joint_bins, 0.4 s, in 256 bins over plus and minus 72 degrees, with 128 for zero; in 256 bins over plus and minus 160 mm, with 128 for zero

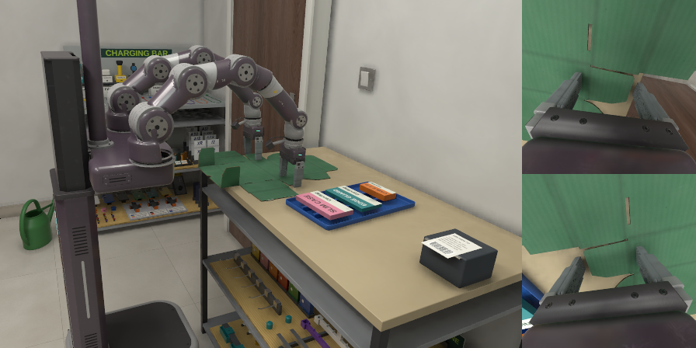R joints -2 45 23 65 5 46 -1, 560 -153 16, 2 7 -100, 1 100 7, 90. L joints -3 50 14 70 6 45 -2, 563 148 16, 1 -7 -100, 2 100 -7, 90. Torso joints 688. Base. Camera -222 -1365 544, 45 83 -34, 88 -47 4

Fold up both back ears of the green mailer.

133 121 129 132 148 129 109 203 132 120 129 133 149 129 110 204 128 128 128 128
